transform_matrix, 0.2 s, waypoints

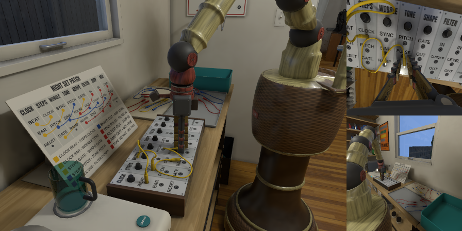R 613 381 920, 0 0 -100, -10 -100 0, 19. Base. Camera 687 1012 1318, -7 -90 -42, -100 8 0
matrix: 0.995 -0.097 0.003 0.613 -0.097 -0.995 -0.001 0.381 0.003 0.001 -1.000 0.920; gripper: 0.019
base: 0.000 0.000 0.000

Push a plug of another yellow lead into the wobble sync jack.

matrix: 0.995 -0.098 0.005 0.624 -0.098 -0.995 -0.001 0.379 0.005 0.001 -1.000 0.920
